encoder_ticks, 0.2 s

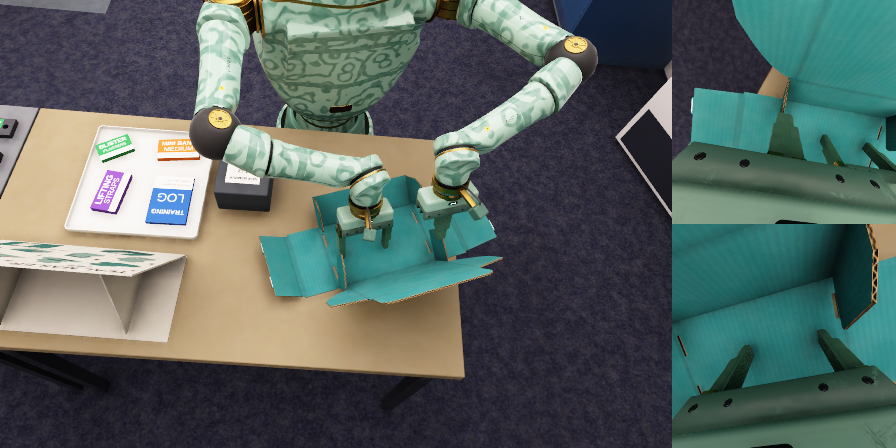R joints 104 16 -107 95 94 -82 105, 552 -30 777, 28 2 -96, 7 -100 0, 90. L joints 115 30 -108 101 104 -85 102, 579 123 852, 29 2 -96, 7 -100 0, 0. Torso joints 197. Base. Camera 971 -242 1745, -44 15 -88, 20 98 6
3233,2226,830,3129,3123,1112,3238,90,3356,2385,825,3196,3231,1079,3214,0,197,0,0,2048

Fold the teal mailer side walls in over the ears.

3222,2225,830,3115,3122,1121,3223,90,3332,2379,821,3171,3217,1094,3193,0,195,0,0,2048
